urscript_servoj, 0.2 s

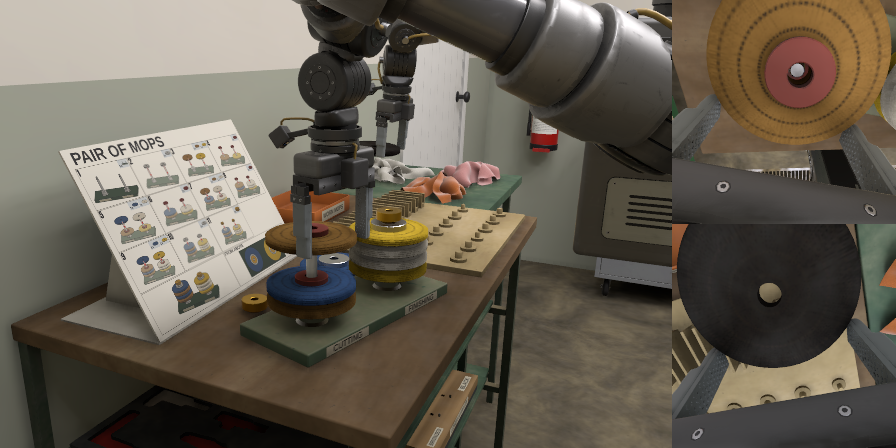R joints 119 41 -132 70 -73 24 -59, 607 -481 165, 8 -3 -100, -9 -100 2, 107. L joints 119 31 -112 127 -70 16 -13, 431 207 155, 0 0 -100, -28 -96 0, 107. Torso joints 714. Camera 93 913 405, 41 -87 -28, -90 -43 0
servoj([2.0717, 0.7121, -2.3057, 1.2238, -1.2673, 0.4181, -1.0279]) # right
rq_move(8) # right
servoj([2.0805, 0.5407, -1.9566, 2.2110, -1.2228, 0.2814, -0.2211]) # left
rq_move(6) # left
set_torso([0.714])

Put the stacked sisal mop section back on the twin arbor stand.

servoj([2.0728, 0.7138, -2.3050, 1.2264, -1.2670, 0.4165, -1.0269]) # right
rq_move(30) # right
servoj([2.0550, 0.5384, -1.9639, 2.2130, -1.2168, 0.2501, -0.2191]) # left
rq_move(29) # left
